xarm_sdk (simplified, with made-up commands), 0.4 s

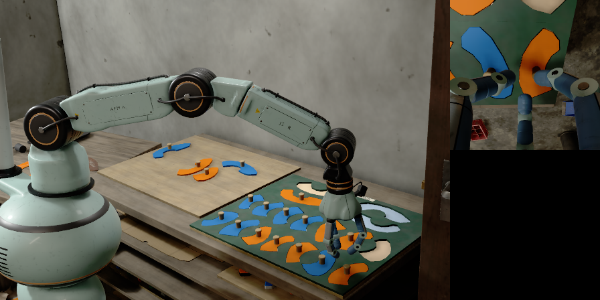R 335 -611 72, 0 -4 -100, -49 -87 4, 26, tips 0 -21 146, 18 10 146, -19 11 147. Base. Camera -719 -1338 817, 65 67 -36, 70 -71 -6
arm.set_servo_cartesian([335.0, -611.3, 71.6, 177.9, -0.9, -29.6])
arm.set_gripper_position(157)
arm.move_thumb(0.0, -21.0, 146.4)
arm.move_index(18.0, 10.3, 146.2)
arm.move_middle(-18.7, 11.0, 146.9)
base.move(0.0, 0.0, 0.0)

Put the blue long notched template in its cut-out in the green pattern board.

arm.set_servo_cartesian([363.1, -515.2, 84.8, 178.2, -0.6, -17.0])
arm.move_thumb(0.0, -21.3, 146.4)
arm.move_index(18.1, 10.5, 146.1)
arm.move_middle(-18.9, 11.1, 146.9)
base.move(0.0, 0.1, 0.0)
